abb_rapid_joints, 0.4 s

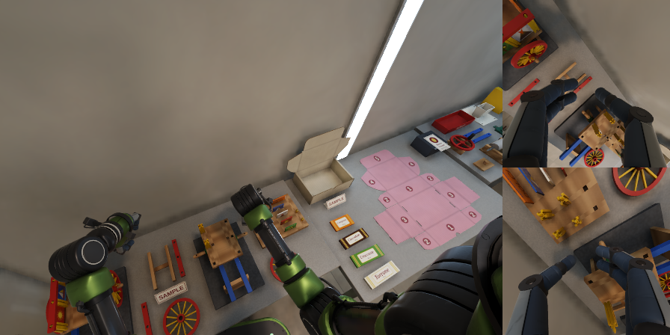R joints -24 3 102 -22 -72 -145, 509 -71 989, -2 1 -100, -98 18 2, 29, tips 0 -24 145, 12 22 147, -12 23 146. L joints 20 -16 138 29 -75 130, 443 298 1121, 32 14 -94, 84 -50 22, 26, tips 0 22 145, 12 -20 146, -12 -21 146. Torso joints 794. Base. Head -10 51. Camera 107 -13 1793, 61 -11 -78, -17 -98 0
T_ROB_R: MoveAbsJ [-23.9,2.8,102.1,-21.5,-72.3,-145.0], vmax, fine, tool0;
T_ROB_R: g_MoveTo 29.0;
T_ROB_R: Set_thumb [0.0,-23.6,145.5];
T_ROB_R: Set_index [11.5,22.3,146.8];
T_ROB_R: Set_middle [-11.5,22.5,146.5];
T_ROB_L: MoveAbsJ [19.6,-15.9,138.2,28.9,-74.9,130.2], vmax, fine, tool0;
T_ROB_L: g_MoveTo 25.6;
T_ROB_L: Set_thumb [0.0,21.9,144.9];
T_ROB_L: Set_index [11.5,-20.5,146.5];
T_ROB_L: Set_middle [-11.5,-21.1,146.3];
Set_torso [793.6];
Set_base [0.0,0.0,0.0];
Set_head [-9.9,51.4];

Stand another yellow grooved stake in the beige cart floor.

T_ROB_R: MoveAbsJ [-11.6,1.1,97.3,-16.3,-62.1,-154.5], vmax, fine, tool0;
T_ROB_R: g_MoveTo 28.9;
T_ROB_R: Set_thumb [0.0,-23.7,145.5];
T_ROB_R: Set_index [11.5,22.1,146.1];
T_ROB_R: Set_middle [-11.5,22.6,146.4];
T_ROB_L: g_MoveTo 25.4;
T_ROB_L: Set_thumb [0.0,22.0,144.9];
T_ROB_L: Set_index [11.5,-20.5,146.4];
T_ROB_L: Set_middle [-11.5,-20.5,146.2];
Set_base [0.0,0.1,0.0];
